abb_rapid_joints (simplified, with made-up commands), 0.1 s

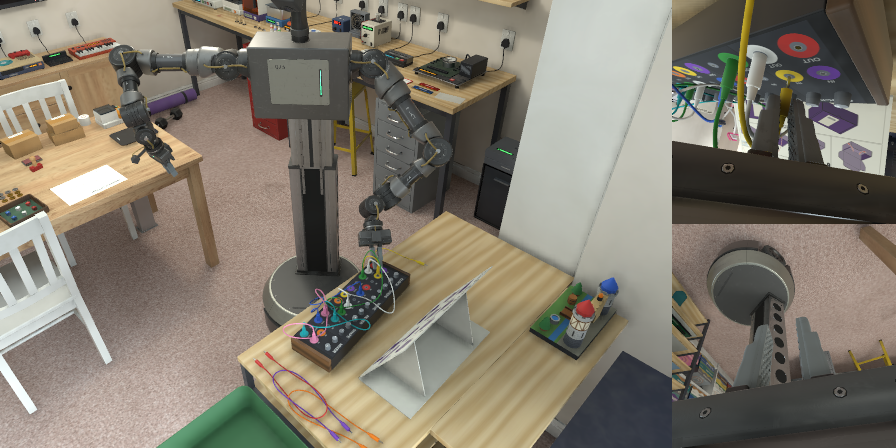R joints 15 93 -43 120 -71 6 -26, 218 -510 1036, -24 20 -95, -62 -79 -1, 24. L joints 38 43 -95 97 31 -60 78, 545 303 893, 76 15 -63, -21 98 -2, 10. Torso joints 925. Base. Camera 1872 293 2115, -78 -8 -62, -9 100 -2
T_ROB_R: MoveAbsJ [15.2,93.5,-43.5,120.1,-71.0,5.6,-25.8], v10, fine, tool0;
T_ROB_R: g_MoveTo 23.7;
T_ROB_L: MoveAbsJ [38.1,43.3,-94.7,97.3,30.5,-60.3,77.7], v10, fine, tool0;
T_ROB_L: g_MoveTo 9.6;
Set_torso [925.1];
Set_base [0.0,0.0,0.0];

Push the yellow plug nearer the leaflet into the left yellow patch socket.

T_ROB_L: MoveAbsJ [37.8,42.9,-94.6,96.5,30.4,-59.8,77.9], v40, fine, tool0;
T_ROB_L: g_MoveTo 0.0;
